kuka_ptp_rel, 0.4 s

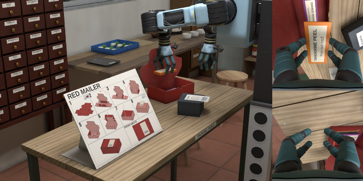R joints 54 79 -88 134 62 -66 -17, 308 -244 145, 2 10 -99, 22 97 10, 30, tips 18 -23 131, 19 23 131, -19 23 131, -19 -23 131. L joints 79 16 -100 89 81 -76 57, 437 0 171, -2 -2 -100, -95 32 1, 50, tips 18 33 131, 19 -33 131, -19 -33 131, -19 33 131. Torso joints 813. Base. Camera -544 1693 739, 54 -78 -33, -83 -56 -1

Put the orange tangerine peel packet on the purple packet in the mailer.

R: PTP_REL {A1 0.00, A2 -0.07, A3 0.00, A4 0.02, A5 -0.05, A6 -0.06, A7 0.10}
R: GRIP(29.8)
L: PTP_REL {A1 -6.74, A2 -12.77, A3 -1.51, A4 -16.80, A5 -3.29, A6 3.72, A7 0.79}
L: GRIP(35.4)
